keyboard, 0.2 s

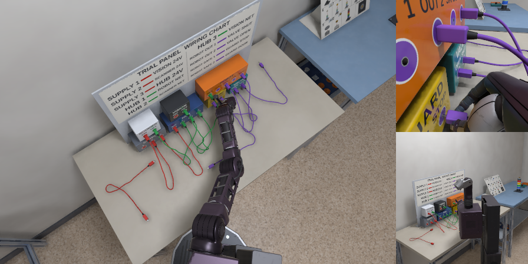R 123 1278 710, -37 78 50, 87 10 48, 2, tips 9 29 104, 13 48 105, 5 38 53, -9 36 47, -19 35 43. Base. Camera 1322, -1 92 38, 100 1 0

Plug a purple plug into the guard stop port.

> a4 f1 w5 k1 e3 j2 x2
